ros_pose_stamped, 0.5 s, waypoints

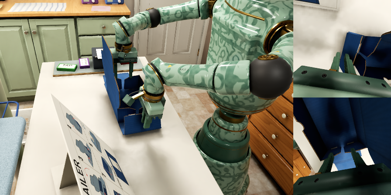R 531 -113 83, 0 -1 -100, 100 -2 0, 54. L 507 193 67, 7 -14 -99, 6 -99 15, 15. Base. Camera 691 795 606, -24 -79 -57, -97 25 6
right_pose: {position: {x: 0.5309, y: -0.1131, z: 0.0830}, orientation: {x: 0.714, y: 0.700, z: -0.002, w: 0.003}}
right_gripper: {position: 0.0539}
left_pose: {position: {x: 0.5067, y: 0.1929, z: 0.0671}, orientation: {x: 0.996, y: 0.034, z: 0.032, w: 0.072}}
left_gripper: {position: 0.0147}
base: {forward: 0.0000, left: 0.0000, turn_left: 0.000}

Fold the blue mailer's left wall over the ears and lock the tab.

right_pose: {position: {x: 0.5304, y: -0.1137, z: 0.0751}, orientation: {x: 0.714, y: 0.700, z: -0.003, w: 0.000}}
right_gripper: {position: 0.0544}
left_pose: {position: {x: 0.5128, y: 0.1696, z: 0.0989}, orientation: {x: 0.988, y: 0.026, z: 0.130, w: 0.073}}
left_gripper: {position: 0.0596}
